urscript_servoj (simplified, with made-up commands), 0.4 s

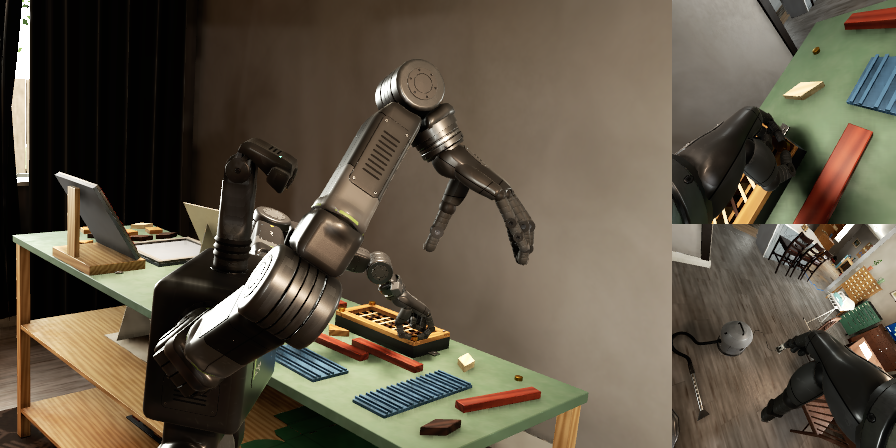R joints 136 44 -69 80 -91 115 -144, 421 -272 1362, 0 0 -100, 100 0 0, 96, tips 15 -12 123, 21 106 124, 4 106 125, -13 107 122, -28 104 102. L joints 66 109 -80 95 89 -35 12, 337 656 903, 2 1 -100, -93 -36 -2, 6, tips 17 -31 106, 18 -61 108, 7 -45 62, -10 -43 56, -22 -42 51. Torso joints 264. Base. Camera 370 -1277 1572, -13 97 -19, 99 15 7
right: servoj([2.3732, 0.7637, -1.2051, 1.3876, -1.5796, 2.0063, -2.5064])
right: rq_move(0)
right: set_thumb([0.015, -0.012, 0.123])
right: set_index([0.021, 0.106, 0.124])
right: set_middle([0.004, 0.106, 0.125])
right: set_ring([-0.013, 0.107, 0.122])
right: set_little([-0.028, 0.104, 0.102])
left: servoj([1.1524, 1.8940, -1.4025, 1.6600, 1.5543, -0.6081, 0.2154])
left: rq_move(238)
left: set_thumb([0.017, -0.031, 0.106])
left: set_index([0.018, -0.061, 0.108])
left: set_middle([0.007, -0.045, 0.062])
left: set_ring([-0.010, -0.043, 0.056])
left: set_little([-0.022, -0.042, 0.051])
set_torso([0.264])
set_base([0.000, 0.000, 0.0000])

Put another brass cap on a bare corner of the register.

left: servoj([1.1519, 1.8931, -1.4010, 1.6617, 1.5517, -0.6086, 0.2187])
left: rq_move(241)
left: set_thumb([0.017, -0.030, 0.106])
left: set_index([0.018, -0.062, 0.108])
left: set_ring([-0.011, -0.043, 0.055])
set_base([0.000, 0.000, -0.0001])
